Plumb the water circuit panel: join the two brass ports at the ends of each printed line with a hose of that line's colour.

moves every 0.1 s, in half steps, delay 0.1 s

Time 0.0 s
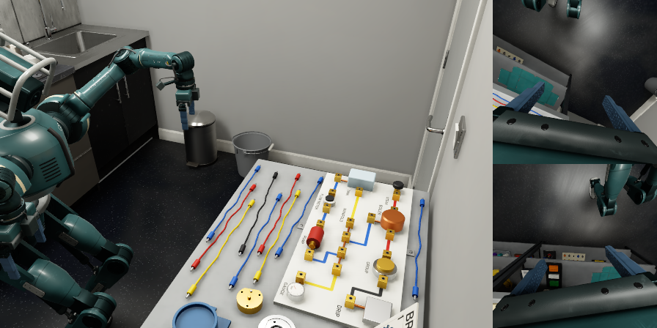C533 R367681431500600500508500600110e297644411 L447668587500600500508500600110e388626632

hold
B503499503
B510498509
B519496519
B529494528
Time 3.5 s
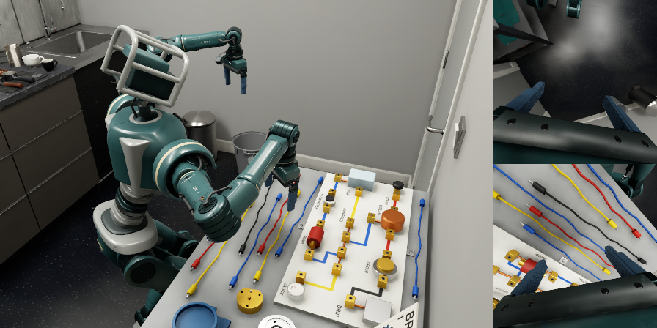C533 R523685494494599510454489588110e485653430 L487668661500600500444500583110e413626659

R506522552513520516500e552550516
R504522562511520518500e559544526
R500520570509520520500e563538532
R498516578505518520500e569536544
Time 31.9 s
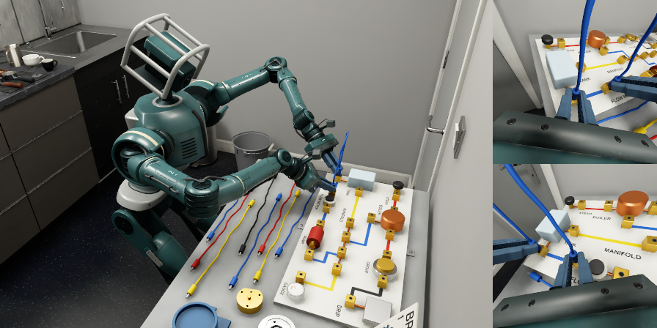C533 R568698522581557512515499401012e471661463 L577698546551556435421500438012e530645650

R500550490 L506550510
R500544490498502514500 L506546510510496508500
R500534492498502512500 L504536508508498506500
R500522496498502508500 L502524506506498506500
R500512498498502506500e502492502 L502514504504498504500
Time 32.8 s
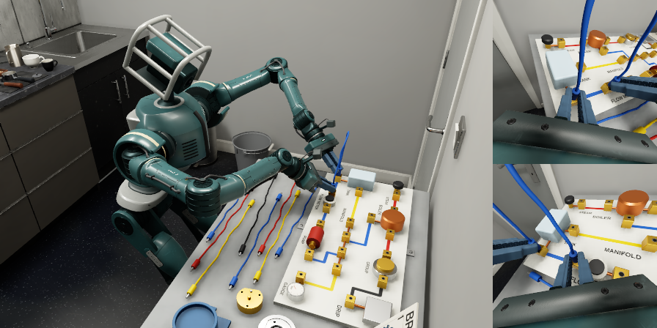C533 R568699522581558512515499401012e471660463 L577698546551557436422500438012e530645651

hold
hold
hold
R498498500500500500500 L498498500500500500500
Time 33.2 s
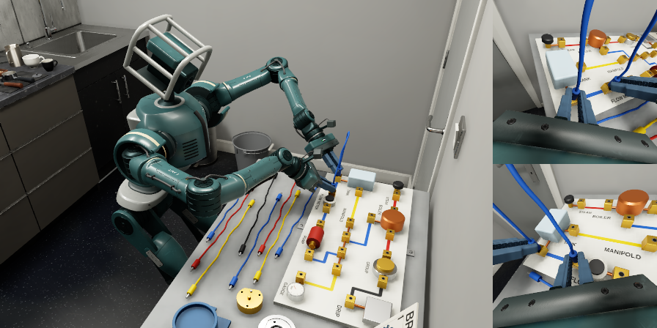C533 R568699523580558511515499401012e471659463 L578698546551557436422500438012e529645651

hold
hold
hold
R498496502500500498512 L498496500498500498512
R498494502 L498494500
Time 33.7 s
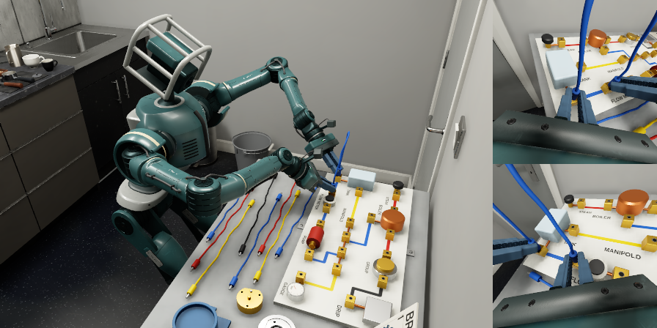C533 R569698523580558511515499401014e471659463 L578697546551557436422500438013e530645651

hold
L502506502
R496504498500498502500 L498504506504502502500
R490498498496496506500 L494498510508504502500
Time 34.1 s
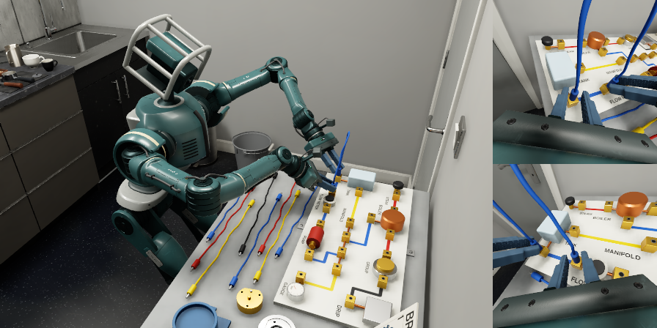C533 R568698523581558511515499401024e471659463 L577697546551557435422500438024e529645651

R480490495492494510500 L490488514512506502500
R474482493490492514500 L485482520516508503500e486470506
R472474489487488520500 L483474519524512503500e486472506
R470468487483486523500 L482470515528514505500
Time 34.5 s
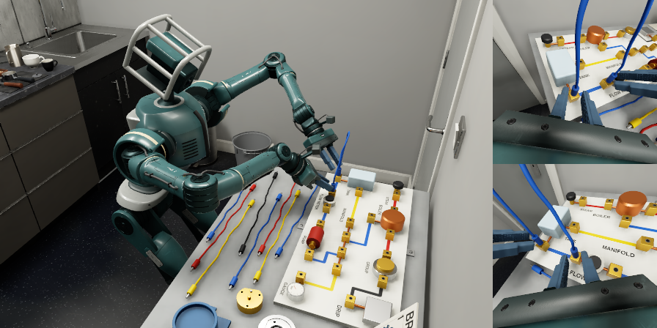C533 R565695522576563512519495402024e470655462 L575694549548562438419504441024e527640652

R471462483481484523500 L482466509532516505500
R471462479479482525500 L480466505534518505500
R465466471479482525500 L478468503534518505500
R459470467479482525500 L476472505532518505500
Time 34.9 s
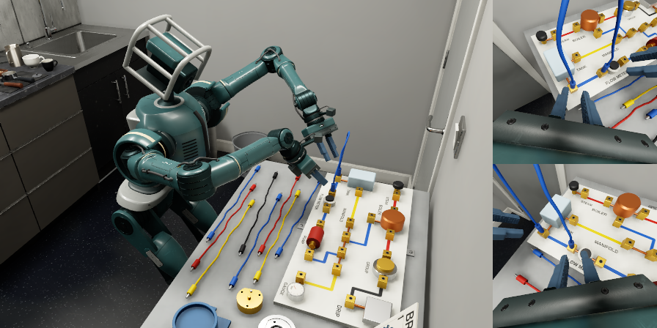C533 R558688518562577510532487406024e467646463 L571687551539577449413513453024e525633649

R451476456479482525500 L472480505532518505500
R448484450479482525500 L468486505534518505500
R444492444479482525500e472480487 L466494505534516505500
R440498442479482527500 L464498505532516503500
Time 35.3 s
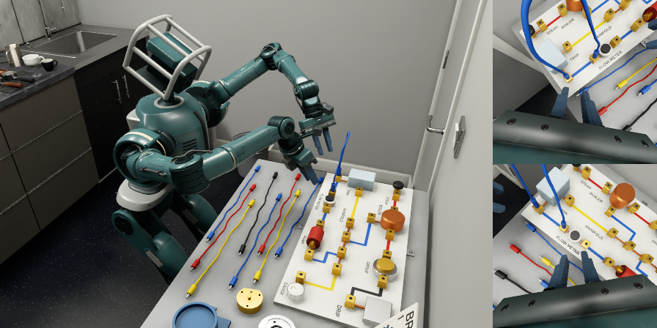C533 R547682508543590504549480415024e462640460 L564682553528590467406519472024e524627641

R436502438479484527500 L464502507532518503500
R436504438479484525500 L464504507534518505500
R436508436479482525500 L464506505534516505500
R438510436479482527500 L464508505532516505500
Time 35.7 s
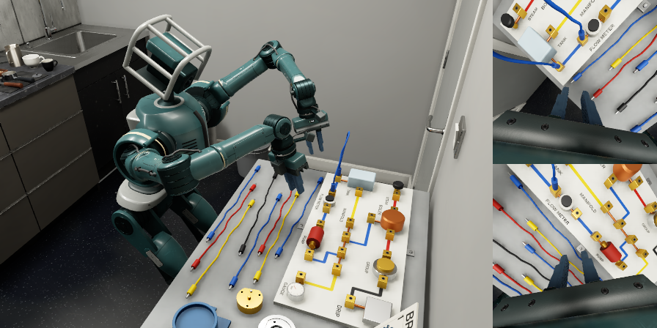C533 R534682496527596495562478424024e457639458 L557682554523596484403521487024e524624634

R440512436481482527500 L466512505532518505500
R442516438479482525500 L468516505534518505500
R444522440479484525500e476500487 L470520503534518505500
R448526442479484525500e480498491 L472524503534516505500
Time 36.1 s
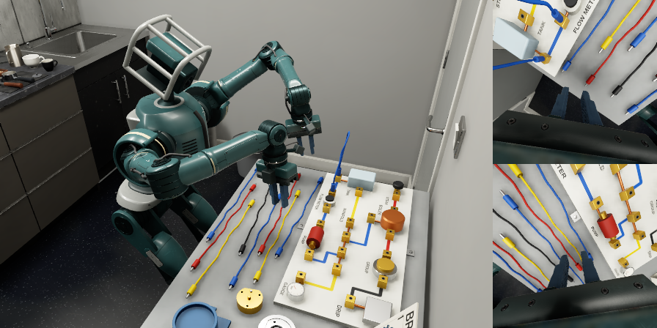C533 R521685482510598483575481437024e451639454 L550685555519598506402518505024e523622624

R456528445479482525500 L476526503532516505500
R462530449479482527500 L482530501532518505500
R471534455479484527500e506502500 L488532500532518505500e496508438
R479536463479484525500e510488508 L494532498532516503500
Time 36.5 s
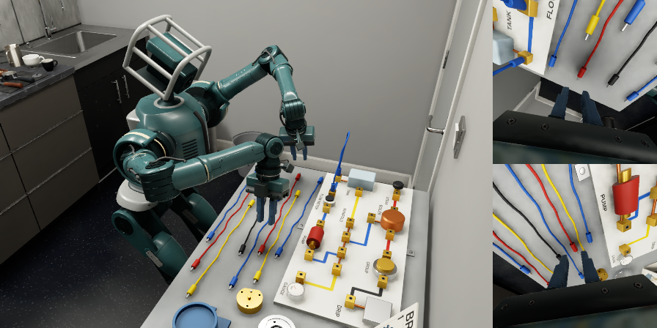C533 R511691470494595468586488450024e448640452 L544690555517595527403511521024e523623613

R485532474481484521500e516488512 L496530498530514503500
R493526482485486520500 L498526498524514503500
R496520490490490514500 L500520498518510503500
R498514496494494508500 L500512500512506502500
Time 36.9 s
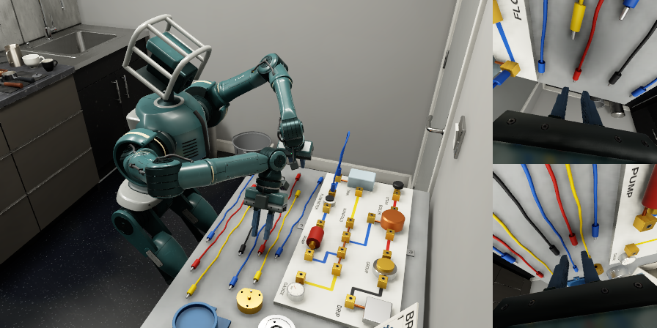C533 R508698464482587453593499462024e452639454 L543697555519586547406502535024e522627599

R500506500496498504500 L500506500
hold
L500500500
hold
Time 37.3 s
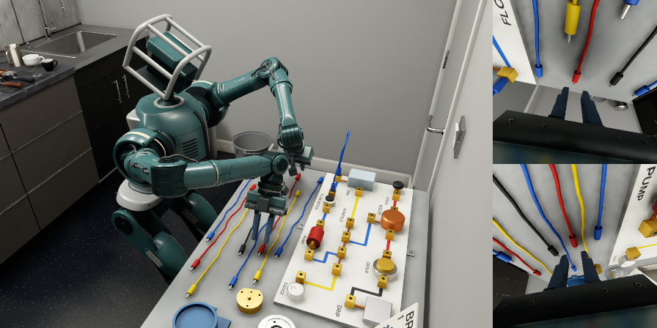C533 R508699463481585451593500464024e453639455 L543698555519585550407500536024e522628598

hold
hold
R500504500500500500493 L500508500
R502510502 L502516498
R506518504 L502524498
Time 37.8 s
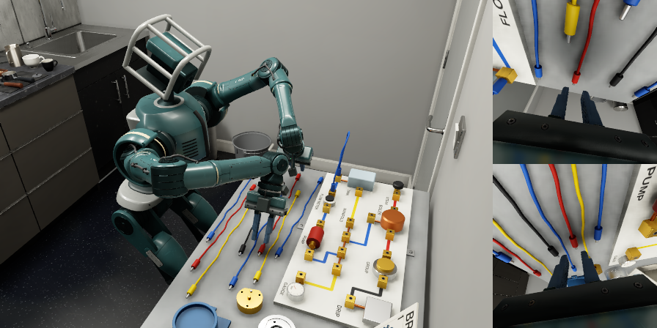C533 R508700463481585451593500463020e453639455 L543699555519585549407500536024e522628598

R506522504 L502528498
R504522502 L502528498
R504520502 L500522498
R502516502 L500514500
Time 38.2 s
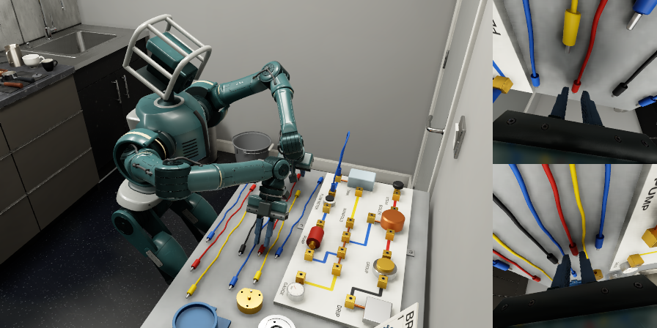C533 R509705464481585451593500463017e455641455 L544705554519585550407500536024e523632596

R498512500 L500510500
R498508500 L500506500
R498508500 L500506500
R498508502 L500508500
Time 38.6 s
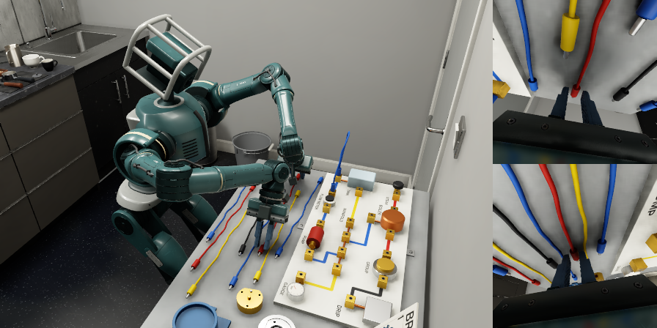C533 R508707464481585451593500463017e455642455 L544707554519585549407500536024e524632596

R498508502 L500508500
R500508500 L500508500
R500506500 L500506500
R500504500 L500504500
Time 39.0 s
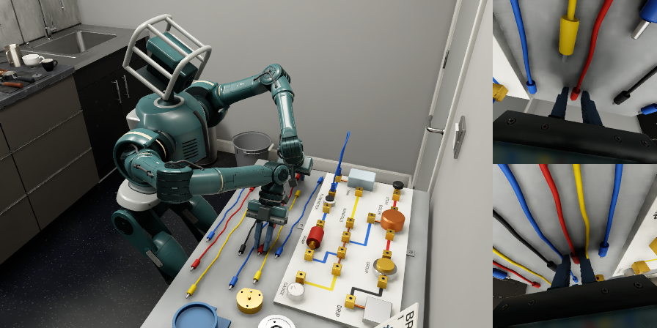C533 R508709464481585451593500463017e456643455 L544709554519585550407500536024e524633596

hold
hold
R500502500500500500483 L500504500500500500476
hold
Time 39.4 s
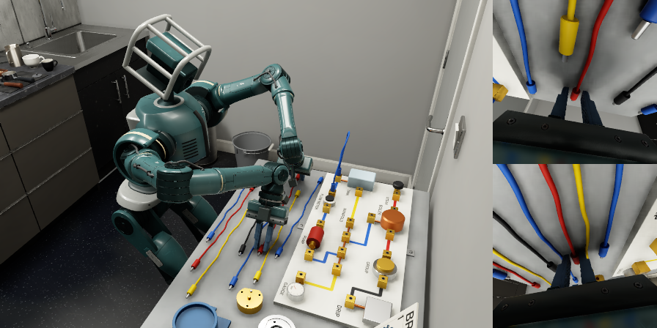C533 R508709465481585450593500463013e456643455 L544709554519585550407500536023e524633596

hold
hold
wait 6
R502500498 L502502500
R502496500502500498500 L502498500498500500500
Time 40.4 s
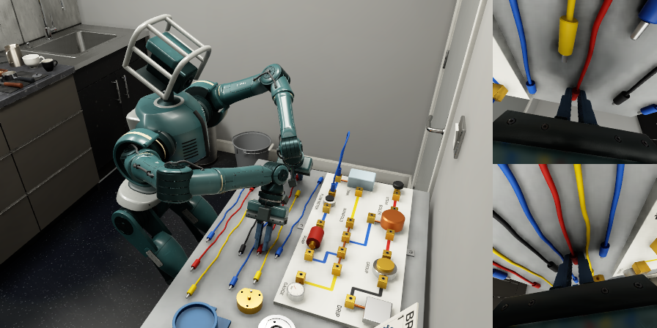C533 R508709465481585450593500463012e456643455 L543709554519585550407500536012e524633596

R502488500504504494500 L502490500494498500500
R500476502506506490500 L500476502488494500500
R500464502508510486500 L500464502484492499500
R502452506511514482500 L502452502478490497500
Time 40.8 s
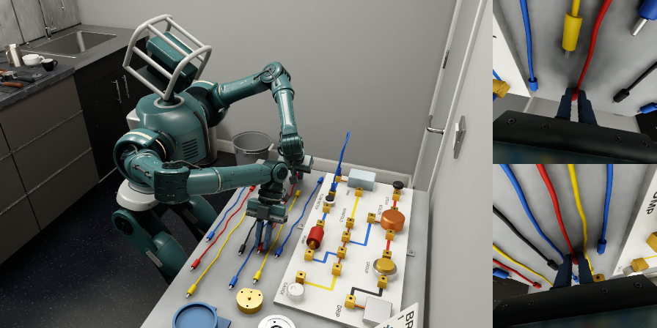C533 R508706465483587453592497461012e453642454 L544706554519587546406502534012e524631598

R506442512513516478500 L502442504474488497500
R507438518515518474500 L502436506472486497500
R509438522515520472500e468478495 L502436508470486497500e490466566
R511440528517518473500 L504440508470486497500e488470566
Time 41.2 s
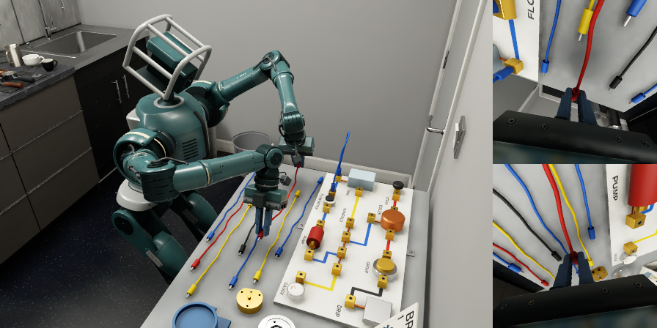C533 R509694467493593463586487450012e447639452 L544694555517594531404510525012e524625610

R513440534517518473500 L502442508470486497500
R515446540517520475500 L502446506470486497500
R519452543517520475500 L504450504470486497500
R523456547515518472500 L506456504470486497500
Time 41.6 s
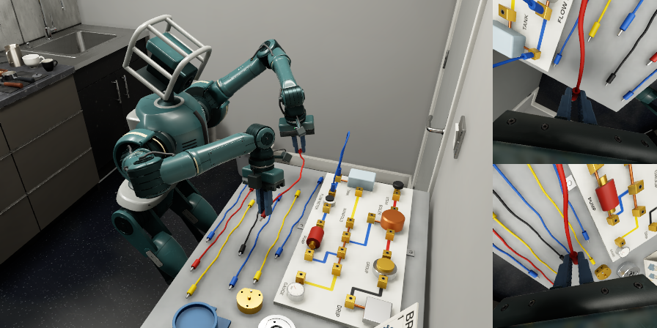C533 R512681474508597475574477436012e442635451 L545682557518598510402516512012e521620624

R531460547515518472500 L514462504470486497500
R545466547517520473500 L530466507470486497500
R561474542517520475500 L550472512470486497500
R579480536515518474500 L570480514470488497500
